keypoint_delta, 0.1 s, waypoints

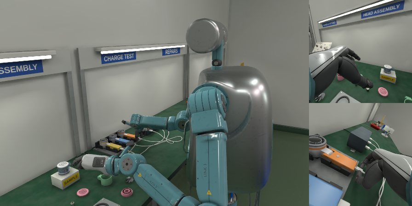R -113 633 1402, -22 96 20, 56 -4 83, 1, tips 18 34 107, 19 56 108, 7 45 63. L -256 449 763, -46 62 64, 89 39 26, 57, tips 15 3 125, 15 -96 125, 7 -44 74. Base. Camera 656, -1 26 96, 100 2 0

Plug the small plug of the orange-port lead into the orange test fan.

R500500502491496508485496500t505526481i505478482m500500500 L500499501496499498504503500t500500500i500500500m500500500 B500500500
